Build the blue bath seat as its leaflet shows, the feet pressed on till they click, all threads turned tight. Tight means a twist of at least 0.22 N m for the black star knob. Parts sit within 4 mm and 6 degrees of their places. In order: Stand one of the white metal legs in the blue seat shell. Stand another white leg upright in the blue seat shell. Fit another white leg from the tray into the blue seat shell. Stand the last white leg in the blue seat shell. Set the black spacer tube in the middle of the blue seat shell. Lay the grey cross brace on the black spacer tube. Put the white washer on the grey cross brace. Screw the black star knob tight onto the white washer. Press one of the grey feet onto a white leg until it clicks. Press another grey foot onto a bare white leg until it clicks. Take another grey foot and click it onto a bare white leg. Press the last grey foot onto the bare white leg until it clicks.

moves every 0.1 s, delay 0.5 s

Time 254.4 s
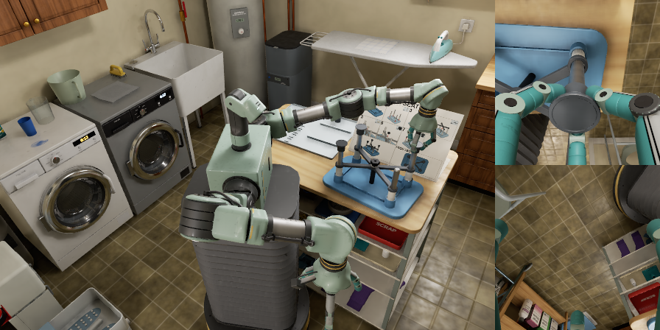C539 R533707374500600500519500598142t500418647i571541647m429541647e464634381 L647720536496600499598504481025t500518646i518489646m482489646e583675554

L497512502
L497511502
L497513501
L498516501500500501500
L498519501t500466476i460524464m541524463
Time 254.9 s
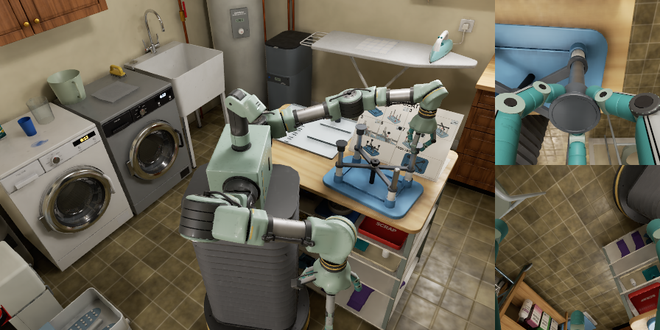C539 R533707374500600500519500598142t500418647i571541647m429541647e464634381 L647722536496600499598504481024t500517645i518489645m482489646e583676556

hold
L499517502
L499512502
L499507502
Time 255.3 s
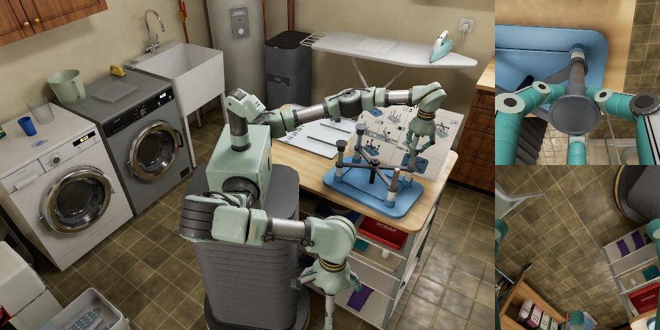C539 R533707374500600500519500598142t500418647i571541647m429541647e464634381 L647723536497600498598503481024t500517645i518489645m482489645e583677558

L499504502
L498500502
L498498502
L498497502
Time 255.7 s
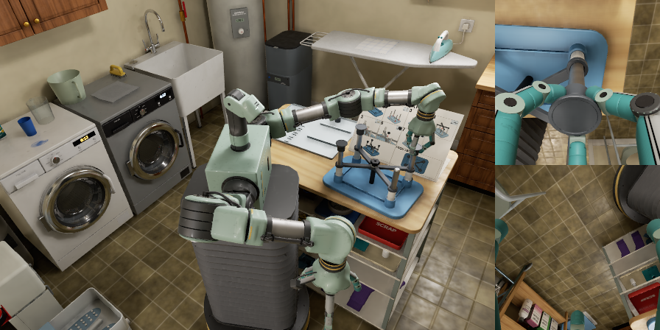C539 R533707374500600500519500598142t500418647i571541647m429541647e465634381 L647723536497600498598502481023t500517645i518489644m482490645e583677558

L498496501
L498495502
hold
hold
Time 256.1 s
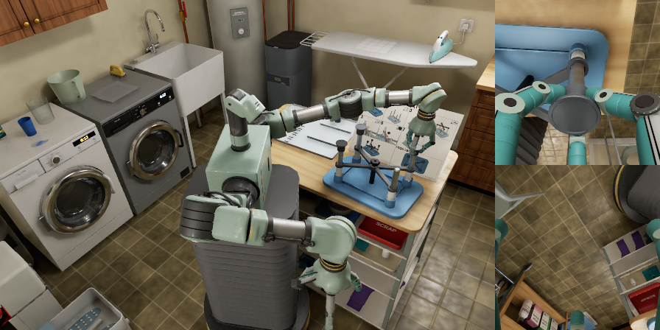C539 R533707374500600500519500598142t500418647i571541647m429541647e464634381 L647723536496600498598504481024t500517645i518489645m482490645e583677557

hold
hold
L496498501t500474484i467520475m534520474
L496499501t500490496i487508494m513508494
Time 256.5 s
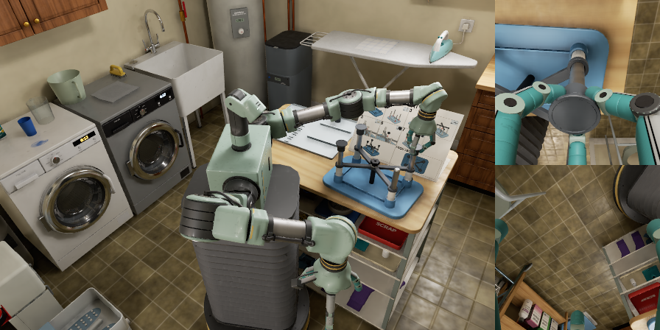C539 R533707374500600500519500598142t500418647i571541647m429541647e464634381 L647723536495600499598504481024t500517645i518489645m482489645e583677556

Lt500501500i501500500m500500501
L496498500t500502500i501499500m499499500
L496489501499500498500t500502499i502499499m498498499
L495478502499500496500t500503499i502498499m497498499
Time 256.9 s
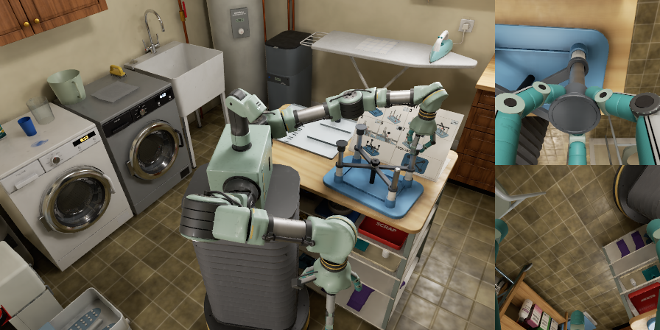C539 R533707374500600500519500598142t500418647i571541647m429541647e464634381 L648723536495600499598504481024t500517645i518489645m482489645e583676556

L494466506499500494500t500514500i510494500m490494500
L491459512499500494500t500516500i513493500m489493500
L487456526t500514500i510495499m492495499
L484462541500500498500t500505500i503499500m496498500
